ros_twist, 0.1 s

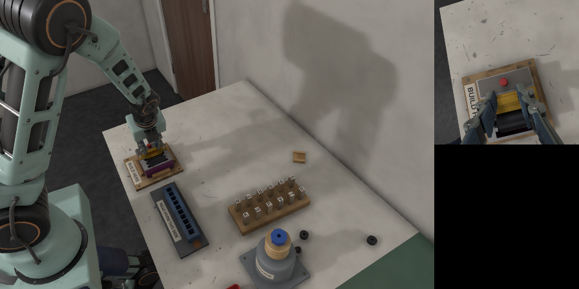R 306 308 88, -4 37 -93, 100 9 0, 33. Base. Camera 275 -428 779, 23 66 -71, 92 -39 -6

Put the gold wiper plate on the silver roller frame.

twist: {linear: {x: 0.000, y: 0.000, z: 0.000}, angular: {x: 0.00, y: 0.00, z: 0.00}}
gripper: {position: 0.048}
cmd_vel: {linear: {x: 0.000, y: 0.000}, angular: {z: 0.00}}
